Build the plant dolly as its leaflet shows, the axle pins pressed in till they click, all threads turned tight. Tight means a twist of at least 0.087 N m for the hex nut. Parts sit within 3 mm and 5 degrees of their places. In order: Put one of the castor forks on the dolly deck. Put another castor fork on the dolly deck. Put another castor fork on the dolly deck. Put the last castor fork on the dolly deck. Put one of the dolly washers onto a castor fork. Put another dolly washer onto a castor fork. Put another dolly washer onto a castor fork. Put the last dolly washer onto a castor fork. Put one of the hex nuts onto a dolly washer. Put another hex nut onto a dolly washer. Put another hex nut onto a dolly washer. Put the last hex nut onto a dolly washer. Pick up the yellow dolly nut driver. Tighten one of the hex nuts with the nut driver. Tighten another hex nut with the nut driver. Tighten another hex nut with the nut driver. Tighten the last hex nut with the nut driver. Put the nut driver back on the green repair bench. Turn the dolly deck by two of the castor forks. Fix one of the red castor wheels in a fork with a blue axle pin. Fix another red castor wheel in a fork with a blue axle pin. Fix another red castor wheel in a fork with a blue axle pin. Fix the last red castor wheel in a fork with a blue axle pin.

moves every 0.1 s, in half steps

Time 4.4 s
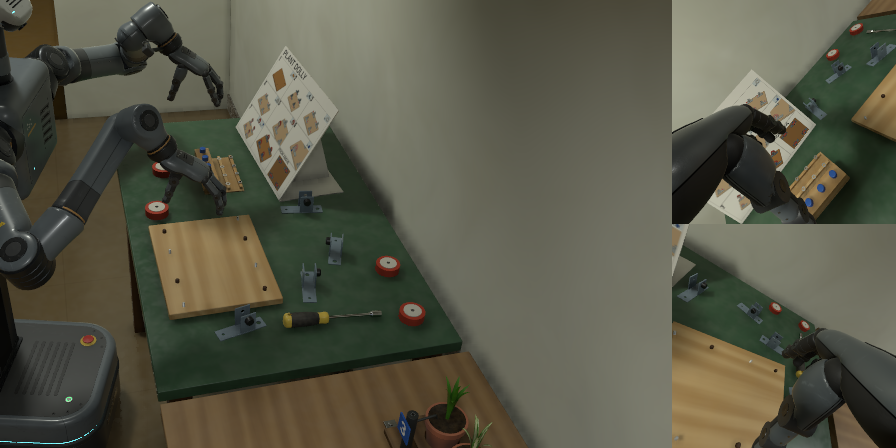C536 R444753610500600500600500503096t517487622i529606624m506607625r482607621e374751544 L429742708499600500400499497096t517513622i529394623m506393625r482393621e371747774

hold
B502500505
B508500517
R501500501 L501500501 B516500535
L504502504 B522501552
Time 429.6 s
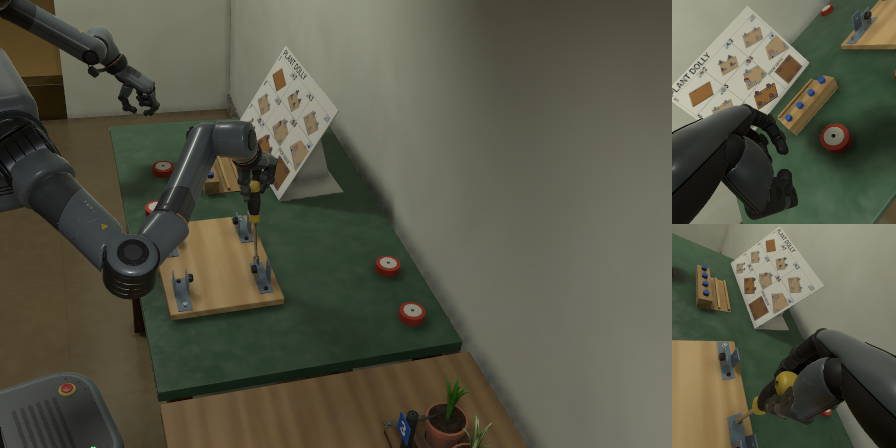C536 R475751619501600502542498591024t520527626i525567626m506568621r486543556e432726516 L387773738500600500400500497008t517471607i525436609m506456575r487460567e288683715

R503516509499568501500
R504516510499568501500
R506516509499568501500
R507516507499568501500
R507516504499568501500
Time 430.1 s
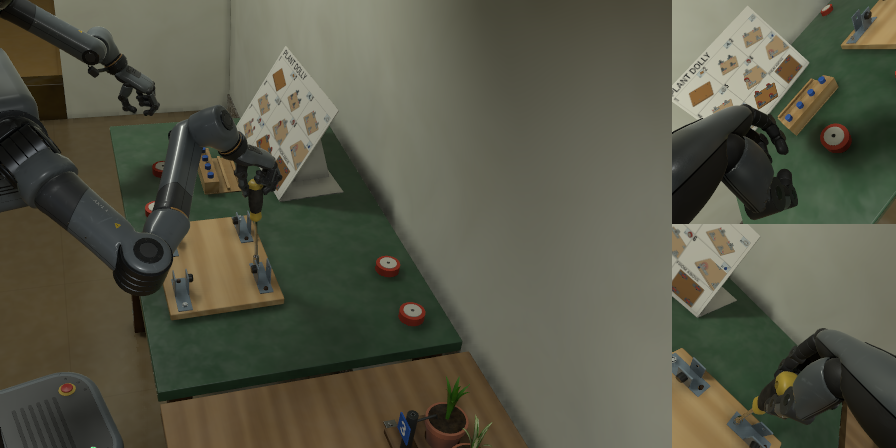C536 R476751622501600501587498549024t520527626i525567626m506568621r486543556e435731524 L387773738500600500400500497008t517471607i525436609m506456575r487460567e288683715

R507516504499568501500
R508516506499568501500
R510516504499568501500
R507512501499550501500
R503508500
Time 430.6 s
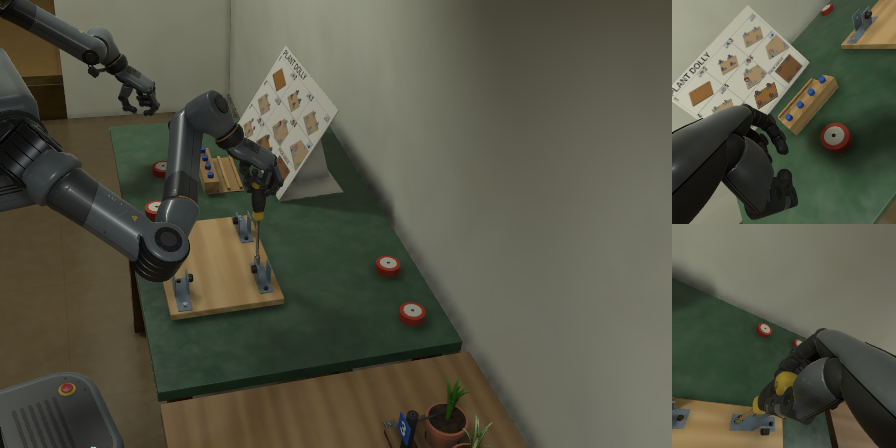C536 R478751623502600501600498494024t520527626i525567626m506568621r486543556e440736540 L387773738500600500400500497008t517471607i525436609m506456575r487460567e288683715

R501502499499506501500
R501494496
R499492496499470501500
R492494494499422501500
R486496489500390500500
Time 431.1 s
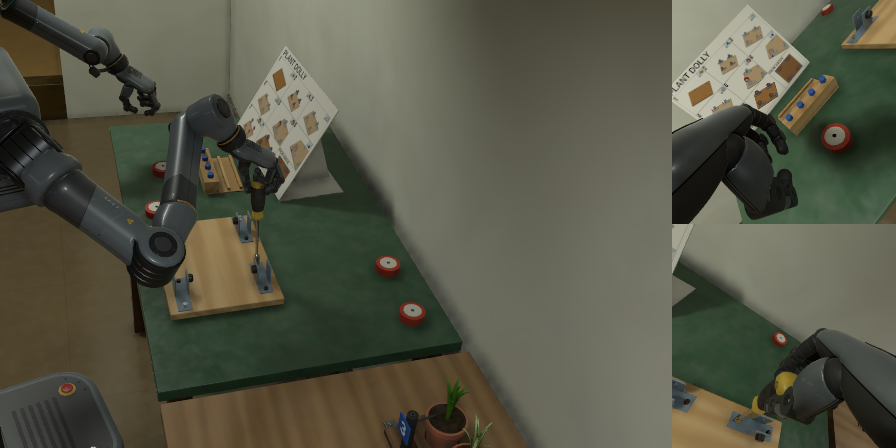C536 R477750622500600499596500528024t520527626i525567626m506568621r486543556e438734534 L387773739500600500400500497008t517471607i525436609m506456575r487460567e288683715

R487496484503380500500
R492498483503380500500
R496498484501384501500
R502498487501386501500
R504498487501386501500
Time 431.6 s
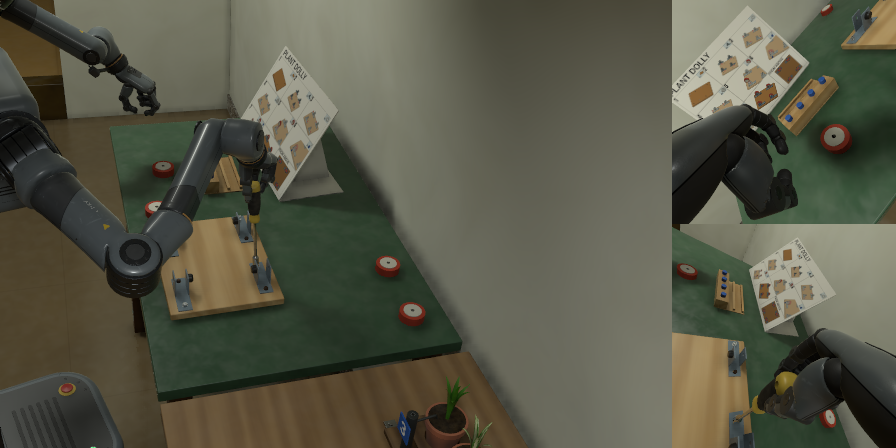C536 R476750618500600500520500598024t520527626i525567626m506568621r486543556e433726517 L387773738500600500400500497008t517471607i525436609m506456575r487460567e288683715

R506498486503384500500
R507500487501382501500
R507500493501402501500
R504498499501448501500
R500498500501484501500
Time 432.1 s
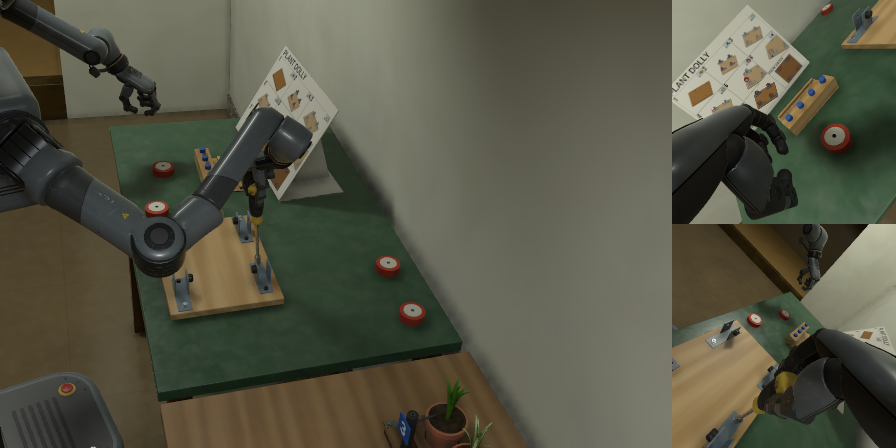C536 R477750616499600501446498584024t520527626i525567626m506568621r486543556e441725530 L387773738500600500400500497008t517471607i525436609m506456575r487460567e288683715

hold
hold
hold
hold
hold
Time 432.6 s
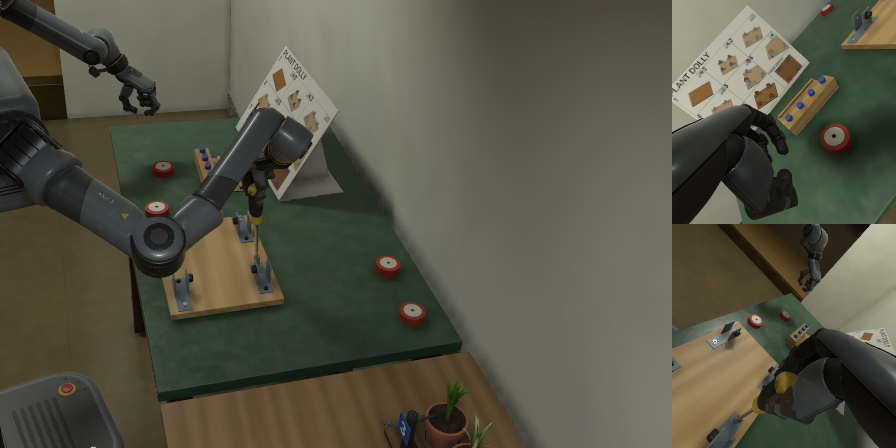C536 R477750616498600501446498584024t520527626i525567626m506568621r486543556e441725530 L387773738500600500400500497008t517471607i525436609m506456575r487460567e288683715

R500500500
hold
hold
Rt504542482
R500500500
R500510500
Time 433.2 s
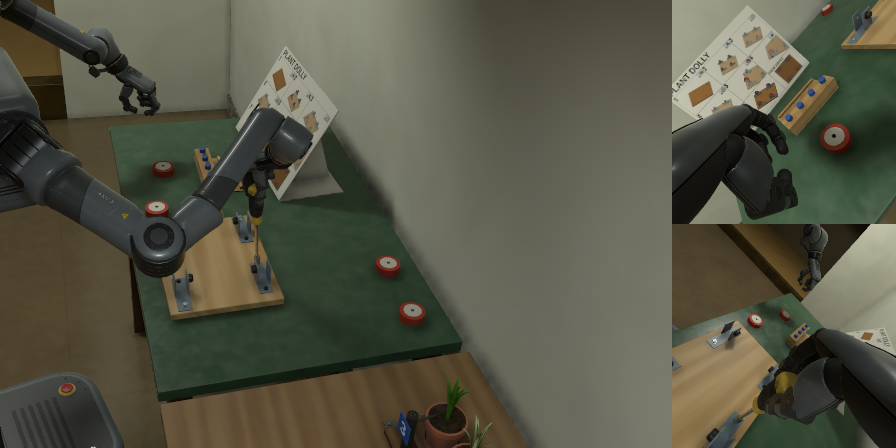C536 R477750616499600501446498584024t520527626i525567626m506568621r486543556e441725530 L387773738500600500400500497008t517471607i525436609m506456575r487460567e288683715

R500518500500502500500
R497516503499524501500
R496516504499550501500
R496516504499564501500
R496510504500568500500
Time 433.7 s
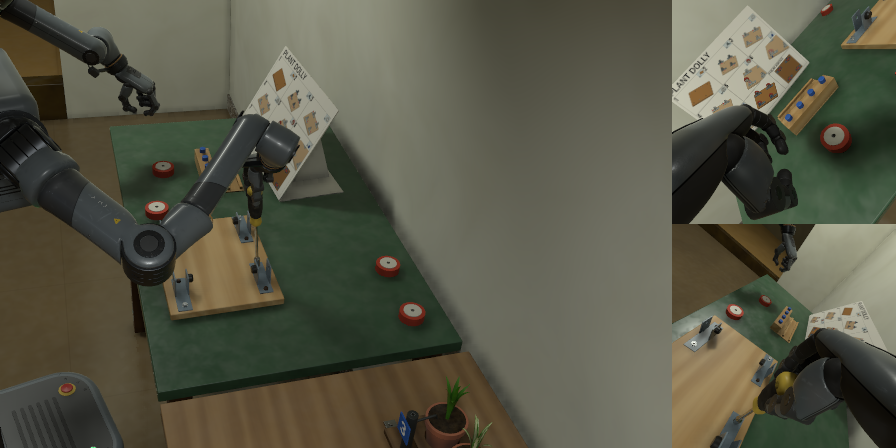C536 R476752617499600501473498596024t519527626i525566626m506568621r486543556e437726524 L387773738500600500400500497008t517471607i525436609m506456575r487460567e288683715

R494510506500568500500
R496510507499566501500
R499510507499550501500
R501510504500534500500t511542483
R503502497500488500500
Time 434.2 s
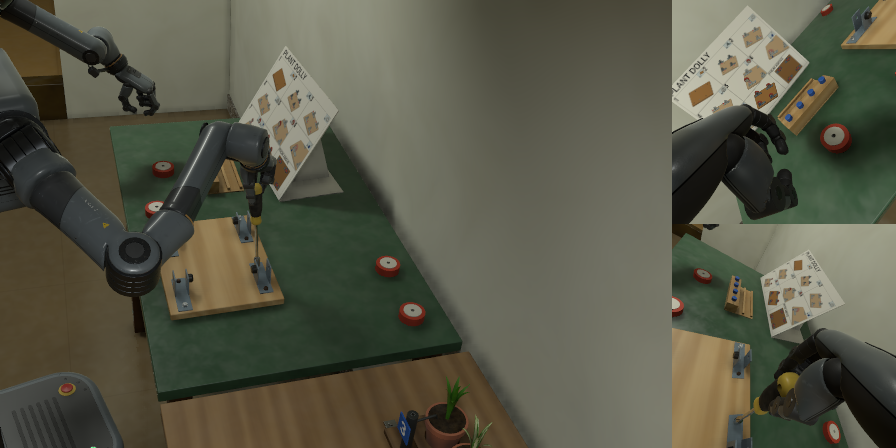C536 R476752619500600502522498598023t515527625i525566626m506569622r486543556e433725517 L387773738500600500400500497008t517471607i525436609m506456575r487460567e288683715

hold
hold
hold
R500502500
R500502500500506500500
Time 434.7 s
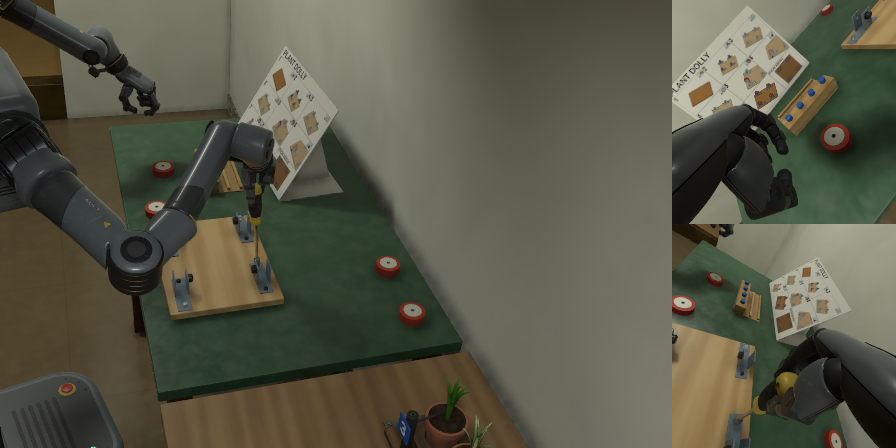C536 R476752618500600502512498599024t518527626i525566626m506568621r486543556e434725517 L387773738500600500400500497008t517471607i525436609m506456575r487460567e288683715

R499500499500514500500
R497500497500520500500t509543482
R496500499500522500500
R497500500500518500500
hold
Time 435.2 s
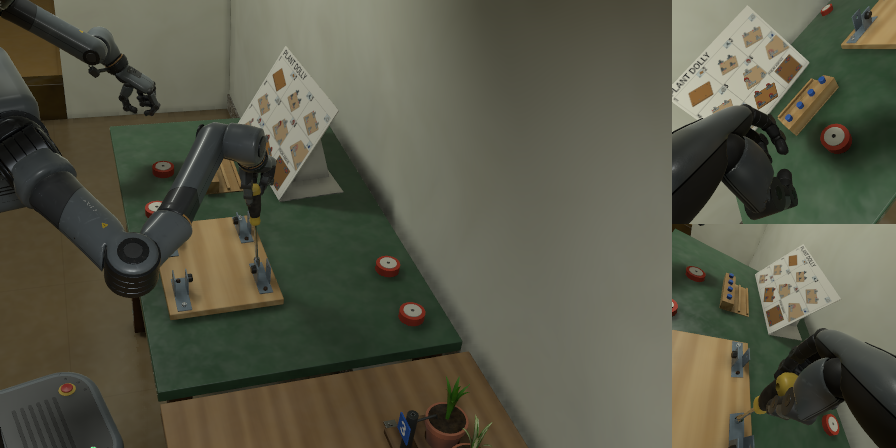C536 R475752618500600502526499597024t517527626i525566626m506568621r486543556e432724515 L387773738500600500400500497008t517471607i525436609m506456575r487460567e288683715

hold
R501500496500478500500
R501500493500456500500
R501498496500466500500
R501496499
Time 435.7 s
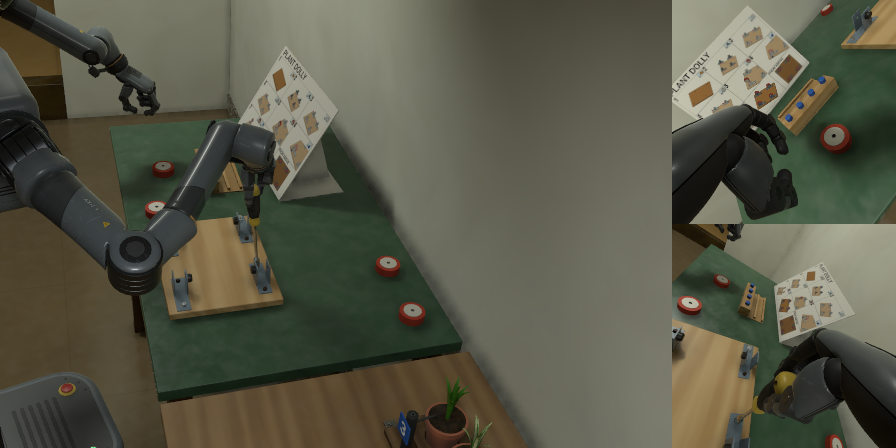C536 R475752617500600502506498600023t523527626i525567626m506567621r486543556e434724517 L387773738500600500400500497008t517471607i525436609m506456575r487460567e288683715

R500490500
R499482499
hold
R499494501t502543481i498476491
hold
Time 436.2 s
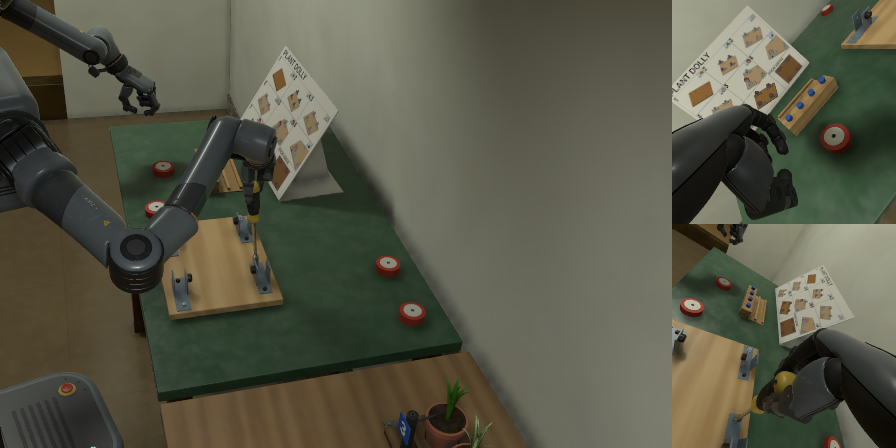C536 R475749617500600502505498600023t523527626i525567626m506566621r486543556e434723517 L387773738500600500400500497008t517471607i525436609m506456575r487460567e288683715

R500500500
R500496500500498500500
R499480501500492500500
R497460508500482500500
R493438524499466501500
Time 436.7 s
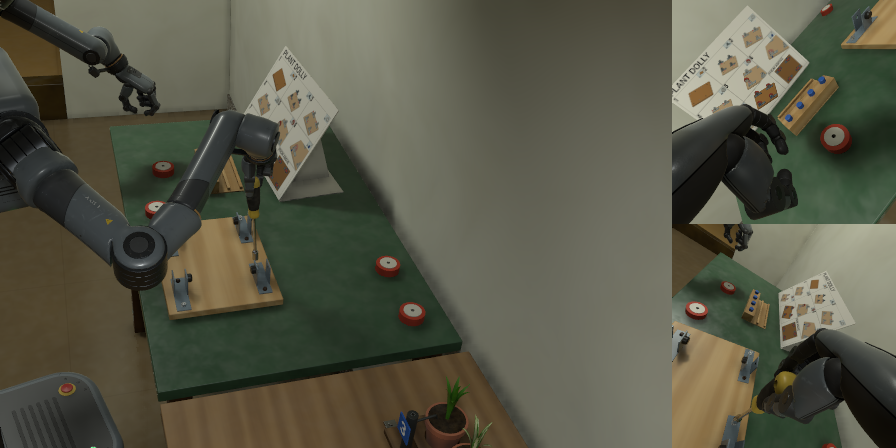C536 R475745618499600502499498600023t523527626i525567626m506567621r486543556e436722519 L387773738500600500400500497008t517471607i525436609m506456575r487460567e288683715

R488426542499454501500t502543481
R483440571500446503500
R475466595499444504500
R470486609497446503500
R469496612499448501500
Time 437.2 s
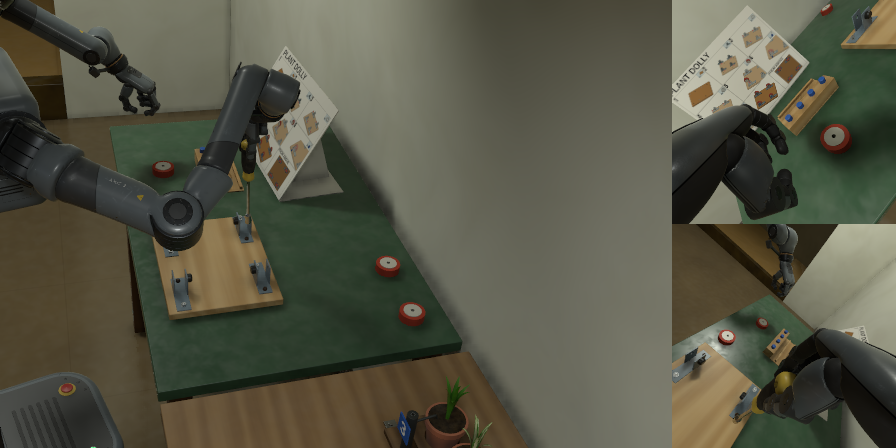C536 R470733638496600499452499588023t522527626i525567626m506567621r486543556e448719547 L387773738500600500400500497008t517471607i525436609m506456575r487460567e288683715

R468504610499448501500t502543481
R471512604499448501500
R475532586499448499500
R481552564499452499500
R490554535500464500500
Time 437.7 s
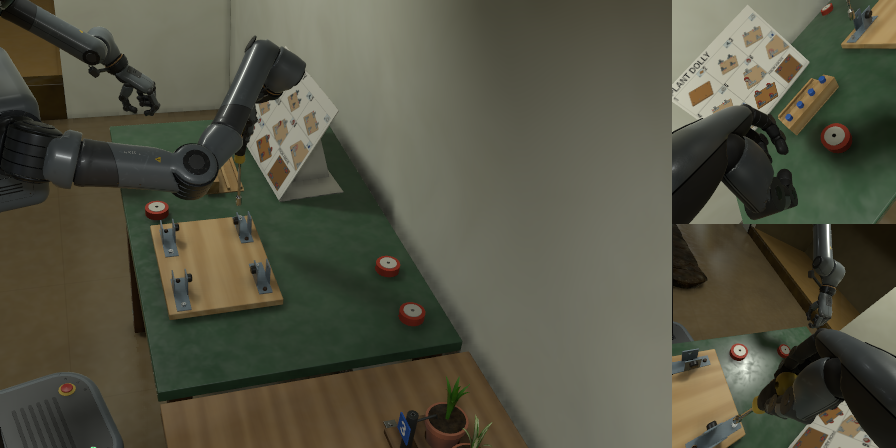C536 R463740663497600495417500555024t519527626i525566626m506568622r486543556e448714580 L387773739500600500400500497008t517471607i525436609m506456575r487460567e288683715

R496540516500478500500
R500520503500490500500
hold
hold
hold
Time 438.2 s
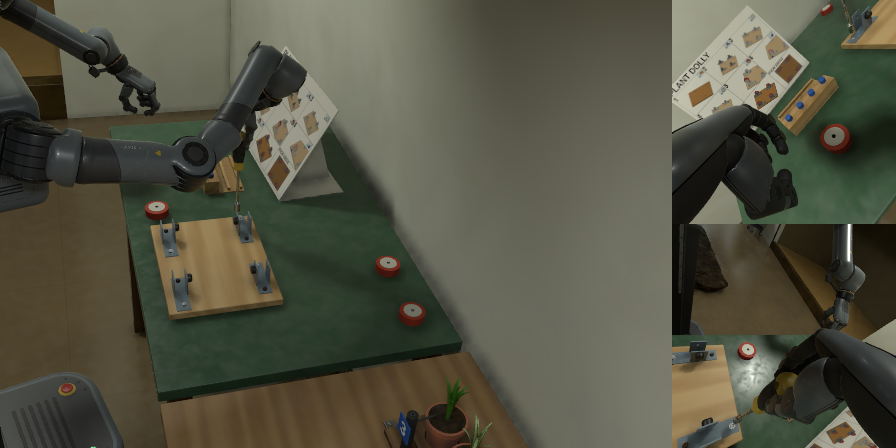C536 R463745665497600495411500546024t519527626i525566626m506568622r486543556e446714585 L387773738500600500400500497008t517471607i525436609m506456575r487460567e288683715

hold
R503504500
R506508497
R506508497503500500500
R506508497t505542482
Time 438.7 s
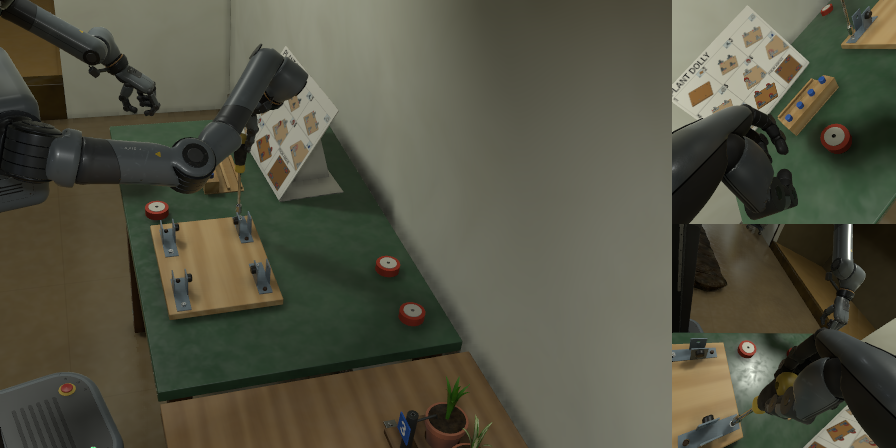C536 R464747665497600496411499546024t519527626i525566626m506568622r486543556e446715584 L387773738500600500400500497008t517471607i525436609m506456575r487460567e288683715

R506508497
R503506500
R500504500
R500504500
R499504499
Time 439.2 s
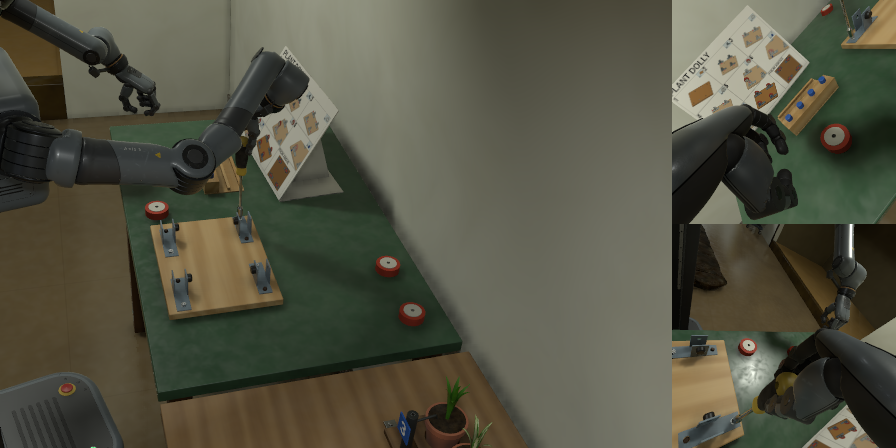C536 R464749665497600496411499546024t519527626i525566626m506568622r486543556e446715584 L387773738500600500400500497008t517471607i525436609m506456575r487460567e288683715

R499504499
R500504500
R500506500
R500498500
hold
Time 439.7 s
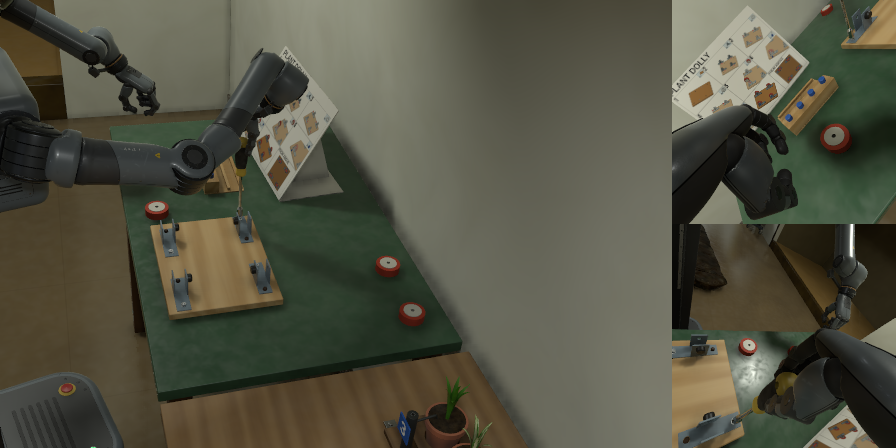C536 R464749665497600496411499546024t519527626i525566626m506568622r486543556e446716584 L387773738500600500400500497008t517471607i525436609m506456575r487460567e288683715

R500500500
hold
hold
hold
R500496500
R500494500
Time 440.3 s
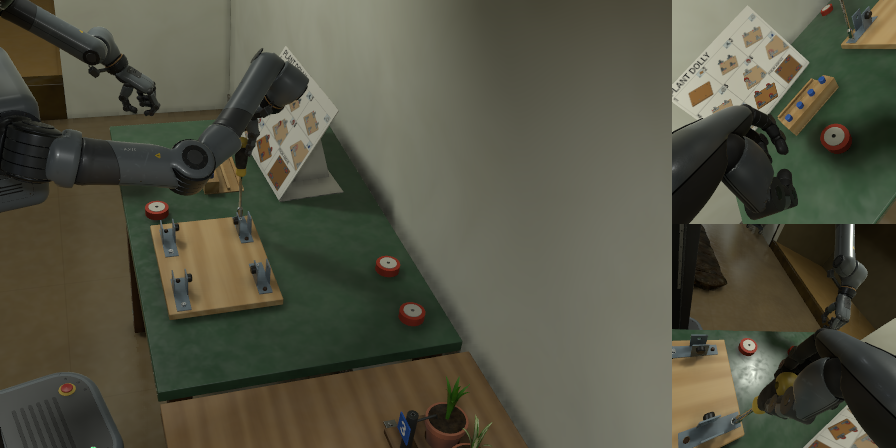C536 R464749665497600496411499546024t519527626i525566626m506568622r486543556e446716584 L387773738500600500400500497008t517471607i525436609m506456575r487460567e288683715

R499494496
R499498493
R500508494
R500514497500508500500t506542482
R499510499500550500500
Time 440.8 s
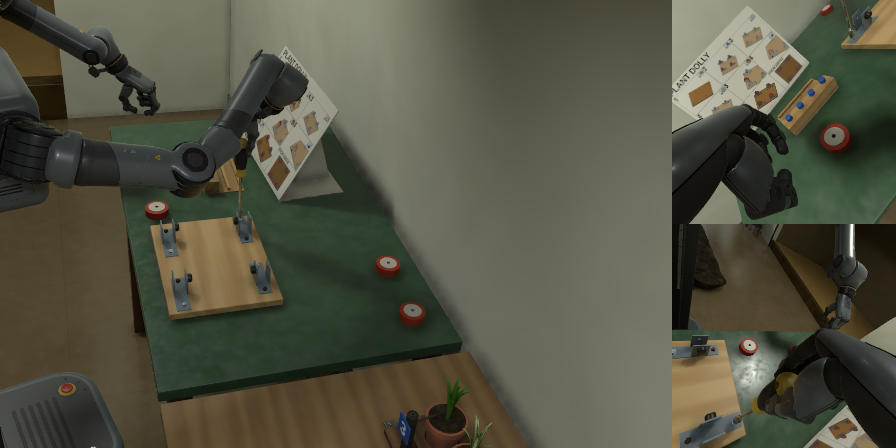C536 R464749664497600496412499547024t519527626i525566626m506568622r486543556e446717583 L387773738500600500400500497008t517471607i525436609m506456575r487460567e288683715

R499510499500596500500
R500510497500616500500
R499510496501620501500
R497510500501622501500
R496510504499622501500
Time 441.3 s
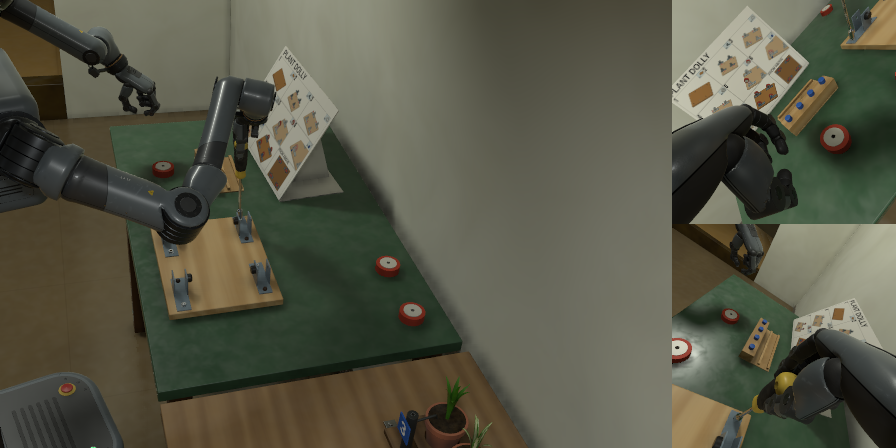C536 R464751664495600500494500600024t521527626i525566626m506567621r486543556e446729558 L387773738500600500400500497008t517471607i525436609m506456575r487460567e288683715

R494500506500620500500
R496500504501620499500
R497496503501620499500
R499492504501612499500
R499486504501572499500
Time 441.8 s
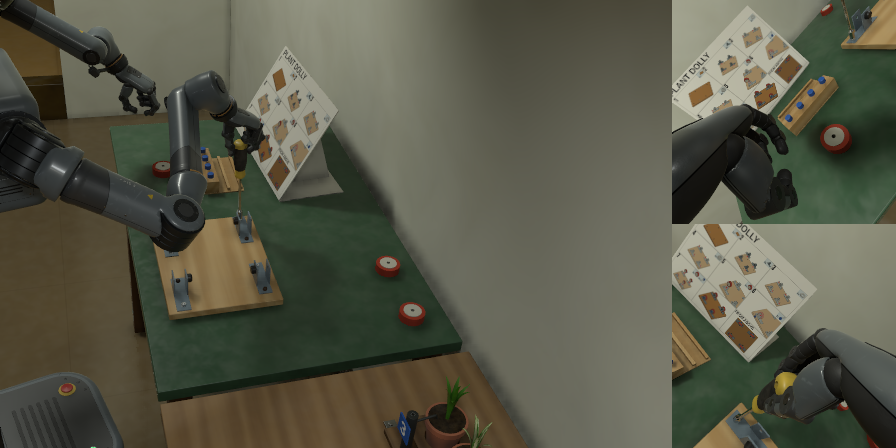C536 R463751665497600505585500552023t521527626i525566626m506567621r486543556e443735564 L387773738500600500400500497008t517471607i525436609m506456575r487460567e288683715

R499482504500528497500
hold
R500494497
hold
hold
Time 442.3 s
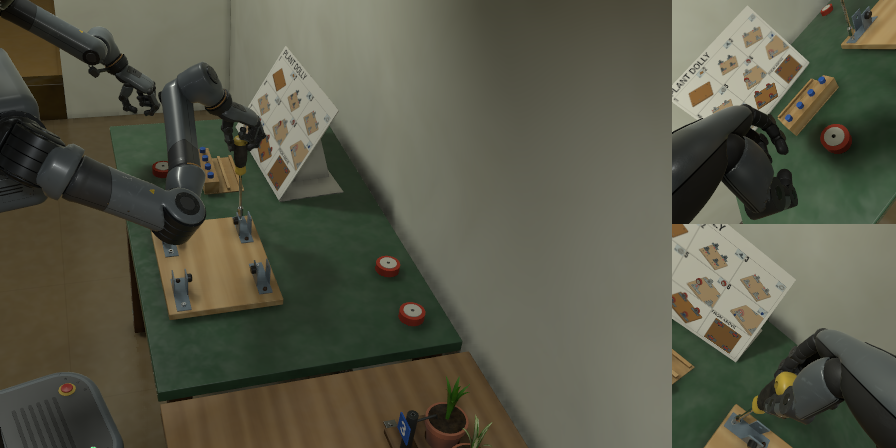C536 R463748665499600505591499541023t521527626i525566626m506567621r486543556e443734568 L387773738500600500400500497008t517471607i525436609m506456575r487460567e288683715

hold
hold
R499498499t503542482i498477492
R499498499
hold
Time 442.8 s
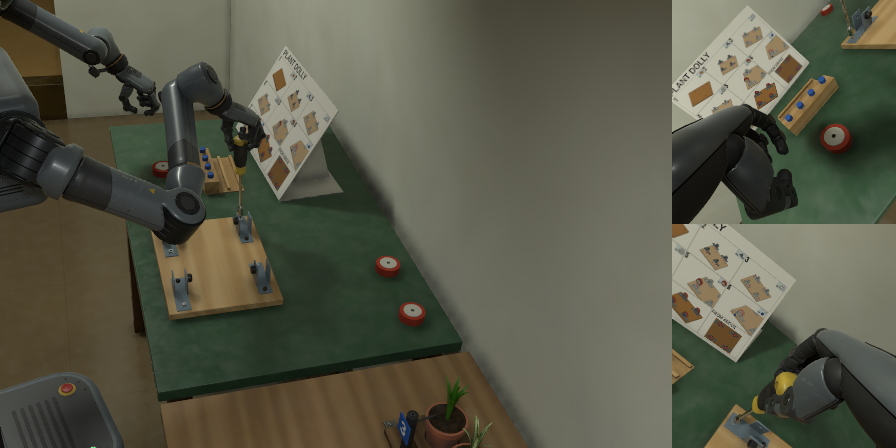C536 R463748665499600505591499541024t520527626i525566626m506567621r486543556e443734568 L387773738500600500400500497008t517471607i525436609m506456575r487460567e288683715

hold
R496500499500450500500
R496500496499400501500
R499498490500382500500
R503496492501380501500
